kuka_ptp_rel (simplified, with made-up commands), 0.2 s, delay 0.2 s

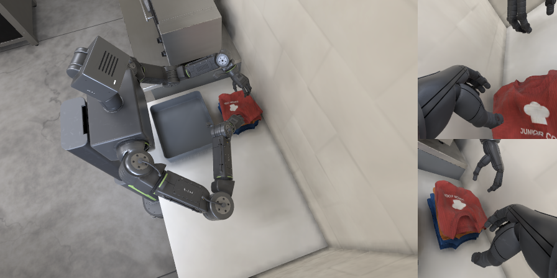R joints 59 40 -80 118 34 -56 45, 477 -23 202, 11 9 -99, 77 63 14, 50, tips 12 9 104, 18 71 105, 3 71 105, -11 70 102, -23 71 92. L joints 30 21 -13 90 57 -78 -39, 574 150 199, 10 -13 -99, -55 82 -17, 50, tips 13 -8 104, 18 -70 105, 3 -71 105, -11 -70 102, -23 -71 93. Torso joints 837. Base. Camera 278 -487 1208, 6 39 -92, 96 -27 -5

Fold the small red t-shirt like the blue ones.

R: PTP_REL {A1 0.39, A2 -4.36, A3 -1.01, A4 -3.61, A5 0.06, A6 1.09, A7 -1.71}
R: GRIP(33.1)
R: SET_thumb({thumb_x 0.6, thumb_y 6.2, thumb_z -0.4})
R: SET_index({index_x 0.0, index_y -3.0, index_z 0.0})
R: SET_middle({middle_x 0.0, middle_y -1.8, middle_z 0.0})
L: PTP_REL {A1 0.55, A2 1.29, A3 -1.47, A4 -2.83, A5 3.43, A6 2.54, A7 -5.21}
L: GRIP(32.3)
L: SET_thumb({thumb_x 0.6, thumb_y -5.3, thumb_z -0.4})
L: SET_index({index_x 0.0, index_y 3.3, index_z 0.0})
L: SET_middle({middle_x 0.0, middle_y 2.3, middle_z 0.0})
L: SET_little({little_x 0.5, little_y 2.3, little_z -0.3})
